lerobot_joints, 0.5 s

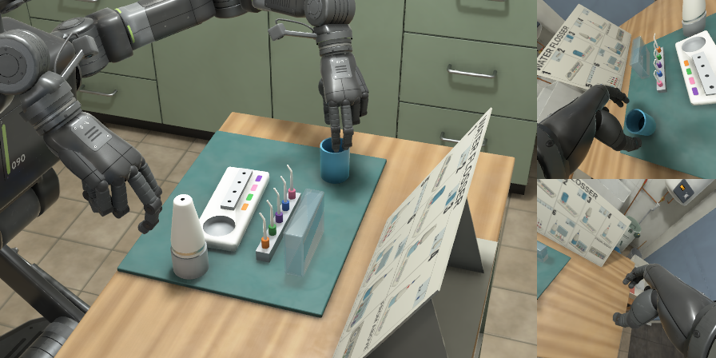R joints 131 49 -77 87 -94 98 -142, 532 -276 312, 0 0 -100, 100 0 0, 60, tips 15 10 124, 24 84 126, 6 84 125, -10 41 66, -21 39 59. L joints 113 56 -91 82 113 -68 -28, 580 279 110, 0 0 -100, -61 79 0, 73, tips 15 -3 124, 24 -91 126, 6 -91 125, -10 -40 66, -22 -39 60. Torso joints 180. Base. Camera 1083 -901 954, -39 70 -60, 89 45 -4
{"right_j1.pos": 131.1, "right_j2.pos": 49.1, "right_j3.pos": -77.1, "right_j4.pos": 87.4, "right_j5.pos": -94.0, "right_j6.pos": 98.5, "right_j7.pos": -142.5, "right_grip.pos": 62, "right_thumb_x.pos": 15.2, "right_thumb_y.pos": 9.7, "right_thumb_z.pos": 124.3, "right_index_x.pos": 23.8, "right_index_y.pos": 84.4, "right_index_z.pos": 125.6, "right_middle_x.pos": 6.3, "right_middle_y.pos": 84.2, "right_middle_z.pos": 125.4, "right_ring_x.pos": -9.8, "right_ring_y.pos": 40.6, "right_ring_z.pos": 66.2, "right_little_x.pos": -21.1, "right_little_y.pos": 38.9, "right_little_z.pos": 59.4, "left_j1.pos": 113.3, "left_j2.pos": 56.2, "left_j3.pos": -91.3, "left_j4.pos": 82.0, "left_j5.pos": 112.8, "left_j6.pos": -67.8, "left_j7.pos": -27.9, "left_grip.pos": 76, "left_thumb_x.pos": 15.2, "left_thumb_y.pos": -2.8, "left_thumb_z.pos": 124.3, "left_index_x.pos": 23.7, "left_index_y.pos": -90.8, "left_index_z.pos": 125.6, "left_middle_x.pos": 5.8, "left_middle_y.pos": -90.9, "left_middle_z.pos": 125.3, "left_ring_x.pos": -10.0, "left_ring_y.pos": -40.2, "left_ring_z.pos": 66.2, "left_little_x.pos": -21.6, "left_little_y.pos": -39.3, "left_little_z.pos": 59.6, "t1.pos": 179.8, "forward.pos": 0.0, "left.pos": 0.0, "turn_left.pos": 0.0}

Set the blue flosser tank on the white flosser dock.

{"right_j1.pos": 131.1, "right_j2.pos": 49.2, "right_j3.pos": -77.1, "right_j4.pos": 87.5, "right_j5.pos": -93.9, "right_j6.pos": 98.6, "right_j7.pos": -142.4, "right_grip.pos": 62, "right_thumb_x.pos": 15.3, "right_thumb_y.pos": 9.3, "right_thumb_z.pos": 124.3, "right_index_x.pos": 23.8, "right_index_y.pos": 84.6, "right_index_z.pos": 125.6, "right_middle_x.pos": 6.3, "right_middle_y.pos": 84.0, "right_middle_z.pos": 125.4, "right_ring_x.pos": -9.8, "right_ring_y.pos": 40.0, "right_ring_z.pos": 67.1, "right_little_x.pos": -20.8, "right_little_y.pos": 38.9, "right_little_z.pos": 59.2, "left_j1.pos": 112.8, "left_j2.pos": 56.3, "left_j3.pos": -91.2, "left_j4.pos": 82.2, "left_j5.pos": 112.6, "left_j6.pos": -67.5, "left_j7.pos": -28.1, "left_grip.pos": 76, "left_thumb_x.pos": 15.3, "left_thumb_y.pos": -2.6, "left_thumb_z.pos": 124.3, "left_index_x.pos": 23.7, "left_index_y.pos": -91.0, "left_index_z.pos": 125.6, "left_middle_x.pos": 5.9, "left_middle_y.pos": -91.1, "left_middle_z.pos": 125.3, "left_ring_x.pos": -10.0, "left_ring_y.pos": -40.3, "left_ring_z.pos": 66.8, "left_little_x.pos": -21.4, "left_little_y.pos": -39.3, "left_little_z.pos": 60.1, "t1.pos": 179.8, "forward.pos": 0.1, "left.pos": 0.1, "turn_left.pos": 0.0}
